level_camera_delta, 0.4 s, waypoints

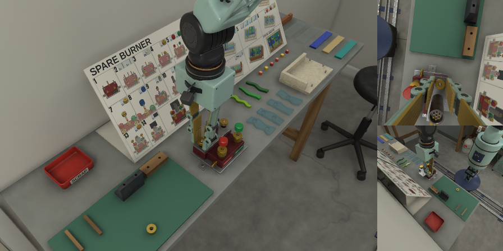R 39 671 586, 0 100 0, -74 0 67, 29. Camera 753, 0 73 69, 100 0 0

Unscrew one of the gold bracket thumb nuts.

R495500501500500500499
